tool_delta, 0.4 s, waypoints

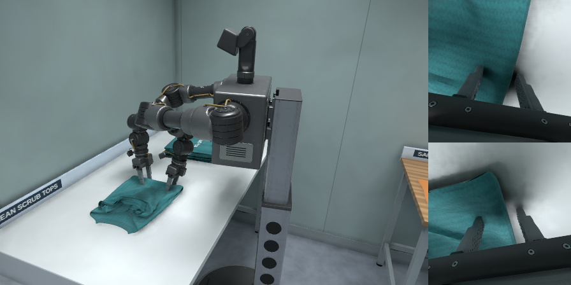R -311 779 1362, 15 97 -20, 36 14 92, 57. L -181 779 1310, -28 96 -4, 36 14 92, 55. Base. Camera 1598, 1 39 92, 100 -3 0

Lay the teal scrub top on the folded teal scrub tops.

R500497502500500500488 L500497503500499500489 B500500500
